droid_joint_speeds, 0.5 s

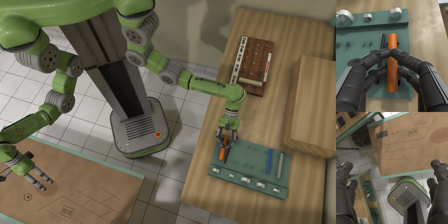R joints 40 -26 73 79 134 144 -132, 420 -421 137, 30 -2 -95, -72 -66 -21, 126, tips 18 -74 147, 18 74 147, -18 74 147, -18 -74 147. L joints 49 -13 62 48 76 -104 36, 515 430 46, 62 -33 -71, -59 -80 -14, 0, tips 18 4 147, 18 -8 147, -18 -15 146, -18 17 146. Torso joints 733. Base. Camera 740 152 1094, -41 6 -91, 29 95 -7

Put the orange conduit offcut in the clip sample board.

[0.00, 0.00, 0.00, 0.00, 0.00, 0.00, 0.00, 0.00, 0.000, 0.000, 0.000, 0.000, 0.000, 0.000, 0.000, 0.000, 0.000, 0.000, 0.000, 0.000, 0.00, -0.03, 0.09, 0.02, 0.04, -0.08, 0.10, 1.00, 0.000, -0.002, 0.000, 0.000, 0.000, 0.000, 0.000, 0.000, 0.000, 0.000, 0.000, 0.000, 0.000, 0.000, 0.000, 0.000]
